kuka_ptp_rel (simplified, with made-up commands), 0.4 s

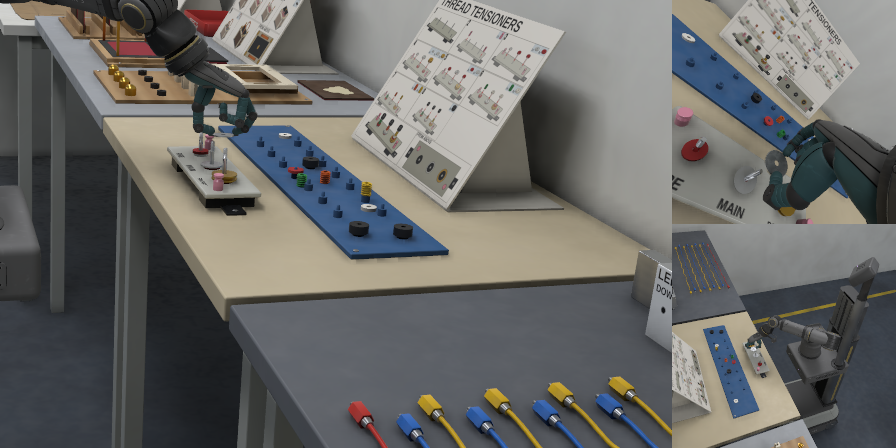R joints 93 -59 65 130 78 57 -46, 439 -14 77, 4 -1 -100, 98 -21 4, 15, tips 14 20 91, 14 56 92, 6 37 54. Torso joints 438. Base. Camera 35 -1536 470, 34 89 -31, 94 -33 8

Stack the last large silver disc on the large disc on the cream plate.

PTP_REL {A1 -3.18, A2 -1.52, A3 -0.52, A4 2.19, A5 0.11, A6 -0.45, A7 1.29}
GRIP(12.1)
SET_thumb({thumb_x 0.4, thumb_y -1.2, thumb_z 0.0})
SET_index({index_x -1.0, index_y 1.3, index_z 1.4})
SET_middle({middle_x 0.0, middle_y 0.0, middle_z 1.6})
